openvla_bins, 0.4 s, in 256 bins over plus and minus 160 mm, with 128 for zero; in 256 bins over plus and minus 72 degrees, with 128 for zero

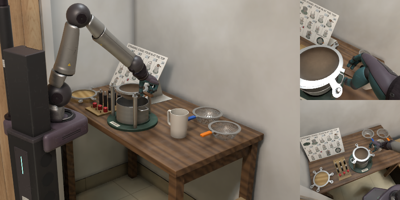R -20 -36 2133, -15 80 59, 77 -27 57, 35, tips 15 22 124, 24 72 126, 6 72 125, -10 40 66, -21 39 59. Base. Camera 937, 1 -93 -36

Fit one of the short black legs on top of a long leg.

125 115 127 127 126 127 92 128 128 128 128 128 128 128 128 128 128 128 128 128 128 128 128 128 128
